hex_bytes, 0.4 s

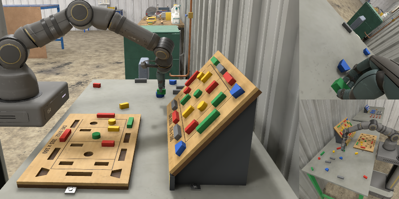R 44 364 1129, 0 100 0, 6 0 100, 11, tips 13 27 104, 18 51 105, 3 50 106. Base. Camera 433, 0 34 94, 100 1 0

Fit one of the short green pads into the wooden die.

B164487DF7FC80A7EDFFF8047FA7FA8007F47F17FD7F37EE800800800
